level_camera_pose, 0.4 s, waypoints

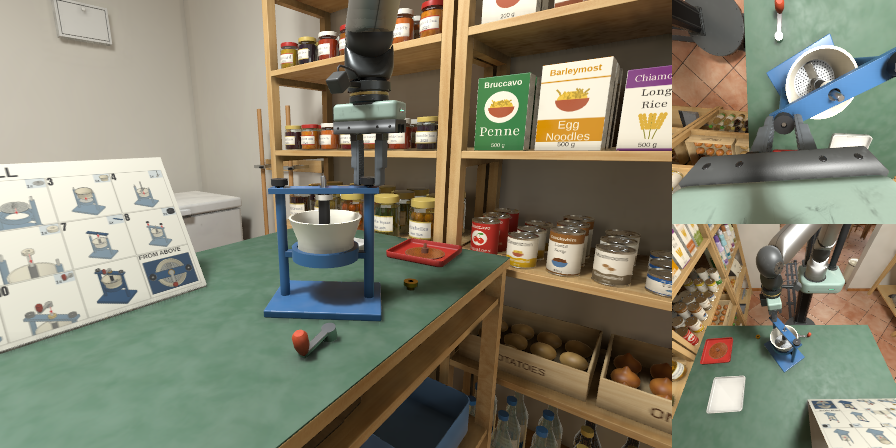R 55 62 614, 0 100 0, -86 0 51, 28. Base. Camera 292, 0 22 97, 100 2 0
R514515403500600500414500551028 B500500500

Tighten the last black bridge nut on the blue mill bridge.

R514516403500600500484500599018
